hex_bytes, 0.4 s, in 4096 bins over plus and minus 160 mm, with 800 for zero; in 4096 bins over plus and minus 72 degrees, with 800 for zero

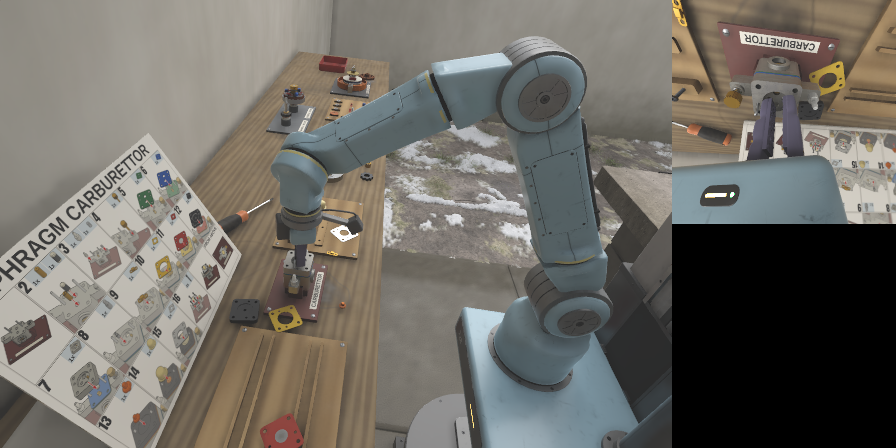R -25 486 533, 0 100 0, 22 0 -98, 10. Camera 579, 5 60 80, 100 -8 0

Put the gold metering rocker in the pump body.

80180C70D800800800DE4
